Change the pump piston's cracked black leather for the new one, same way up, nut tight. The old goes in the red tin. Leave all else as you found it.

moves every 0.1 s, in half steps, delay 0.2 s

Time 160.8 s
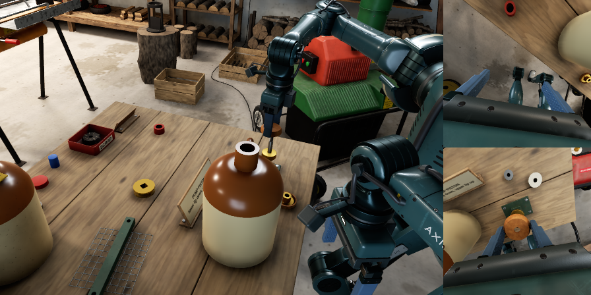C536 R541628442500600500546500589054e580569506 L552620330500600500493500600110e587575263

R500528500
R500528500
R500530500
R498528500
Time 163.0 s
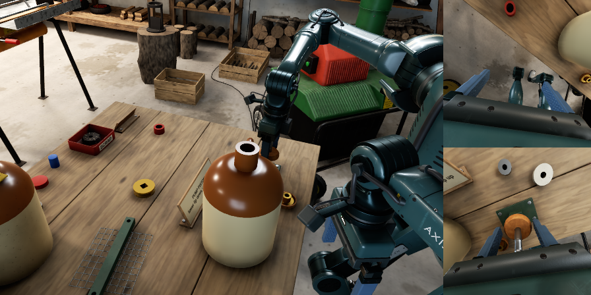C536 R541647442500600500546500589066e578575505 L552620330500600500493500600110e587575263

R500418502
R500404506500498500500
R490414525500494500500
R482442550500490498496
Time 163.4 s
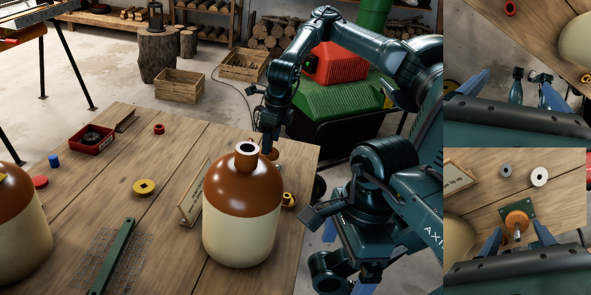C536 R541638443500600500546500589066e579573506 L552620330500600500493500600110e587575263

R470474580500486498500
R465498598500482500495e546510526
R465518598500482500500
R471536582500486500500
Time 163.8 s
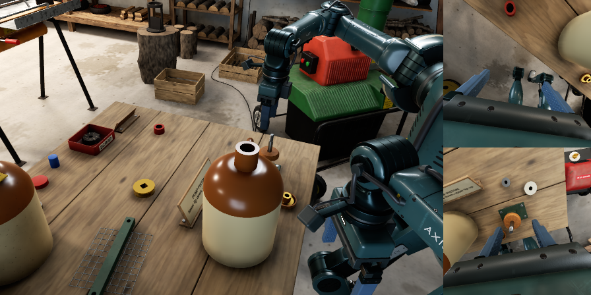C536 R537625452500600500540500592062e585571509 L552620330500600501493499600110e587575263

R481566554502490500500
R490590525
R496608509
R499610502
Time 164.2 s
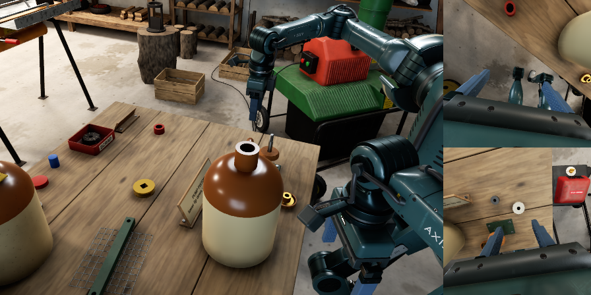C536 R531633469500600499530501595060e592574513 L552620330500600500493500600110e587575263

R500594500e486514493
R500566498
R498534500
hold
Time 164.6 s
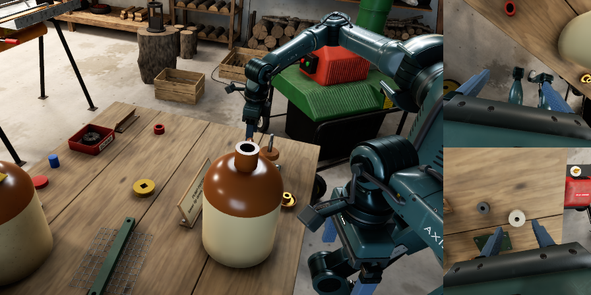C536 R531654470500600500530500596060e589579512 L552620330500600500493500600110e587575263

R500500500
hold
hold
R502506500
R502514500500500500496
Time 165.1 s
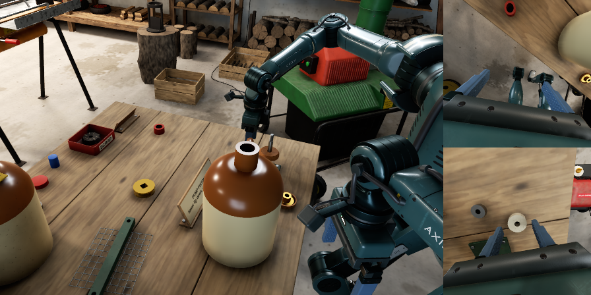C536 R531658470500600500530500596060e588580511 L552620330500600500493500600110e587575263

R502526500
R500532498
R500530498
R502520500
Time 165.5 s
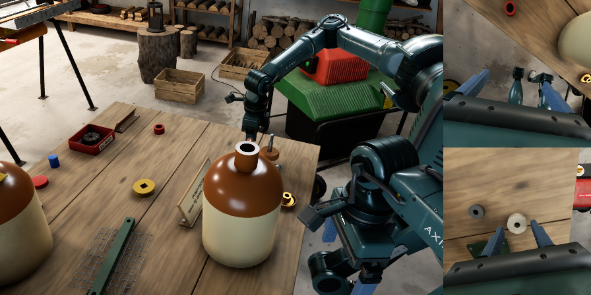C536 R531661470500600500530500596056e587580511 L552620330500600500493500600110e587575263

R500508500
hold
R500500500
R500500500500498500484
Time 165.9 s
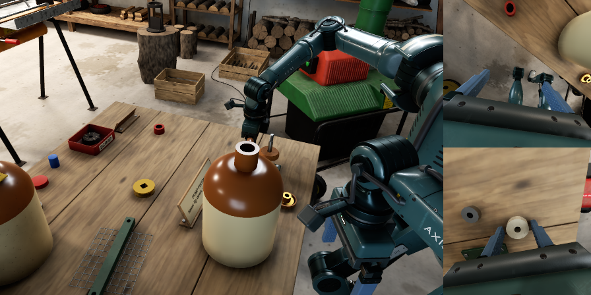C536 R531666469500600500530500595056e586582510 L552620330500600500493500600110e587575263

hold
R500500500500500500500
hold
hold
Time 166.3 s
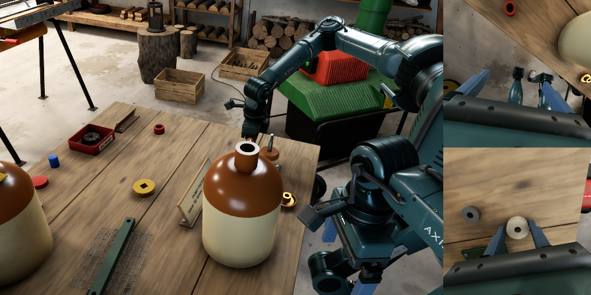C536 R531666469500600500529500596045e586582510 L552620330500600500493500600110e587575263

hold
R500480500500500500496
R500454500
R500422500
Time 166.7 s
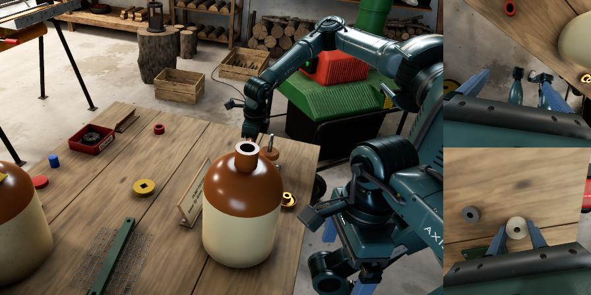C536 R531666469500600500529500596043e586582510 L552620330500600500493500600110e587575263

R500402500
R500390500
R501390498
R504400491500502500500e506472500
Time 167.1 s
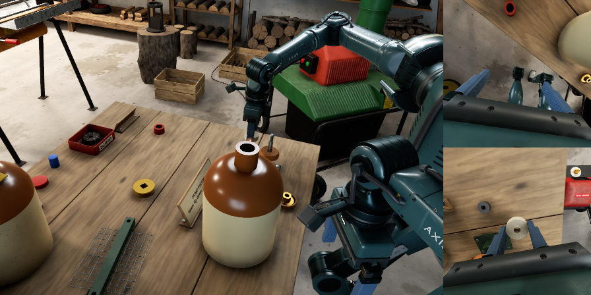C536 R531648469499600500529500596043e590579512 L552620330500600500493500600110e587575263

R507414478500504500500
R517442452500510498500
R525468428500514498500
R532488407500516500500
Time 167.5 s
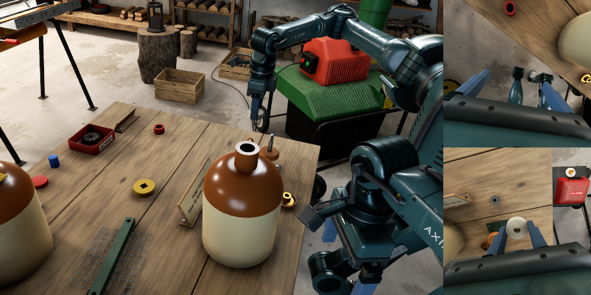C536 R532629466499600500531500595043e592573513 L552620330500600500493500600110e587575263

R535498402500518500500
R531502418498516500500
R521502443498510500500e472484480
R511502470e484488487
